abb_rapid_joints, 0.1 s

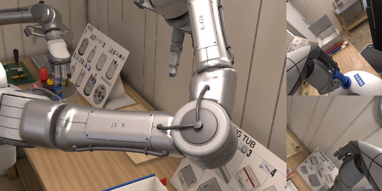R joints 63 86 -16 112 -93 99 -140, 499 -332 539, 0 0 -100, 100 0 0, 104, tips 9 -10 133, 25 112 135, 7 113 135, -11 113 131. L joints 49 72 -39 118 117 -77 -52, 505 255 272, -4 0 -100, 25 97 0, 17, tips 16 -33 134, 26 -66 135, 7 -66 135, -11 -46 60. Torso joints 764. Base. Camera -288 -939 980, 63 61 -48, 70 -71 3
T_ROB_R: MoveAbsJ [62.5,85.6,-16.3,111.7,-93.0,99.0,-139.6], vmax, fine, tool0;
T_ROB_R: g_MoveTo 103.7;
T_ROB_R: Set_thumb [8.8,-10.0,133.1];
T_ROB_R: Set_index [24.9,112.2,134.9];
T_ROB_R: Set_middle [6.5,112.7,135.3];
T_ROB_R: Set_ring [-11.4,113.1,131.3];
T_ROB_L: MoveAbsJ [48.8,71.9,-39.4,117.6,117.3,-77.5,-52.0], vmax, fine, tool0;
T_ROB_L: g_MoveTo 16.8;
T_ROB_L: Set_thumb [15.7,-33.0,133.6];
T_ROB_L: Set_index [26.4,-66.3,135.5];
T_ROB_L: Set_middle [7.3,-65.9,135.0];
T_ROB_L: Set_ring [-10.7,-46.4,60.0];
Set_torso [764.1];
Set_base [0.0,0.0,0.0];

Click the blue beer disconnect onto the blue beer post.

T_ROB_L: MoveAbsJ [48.3,71.8,-39.5,117.7,116.9,-77.2,-52.3], vmax, fine, tool0;
T_ROB_L: g_MoveTo 2.1;
T_ROB_L: Set_thumb [16.7,-61.1,122.6];
T_ROB_L: Set_index [23.4,-50.7,130.1];
T_ROB_L: Set_middle [6.3,-52.9,129.2];
T_ROB_L: Set_ring [-10.6,-45.5,60.6];
Set_base [0.2,0.1,0.0];
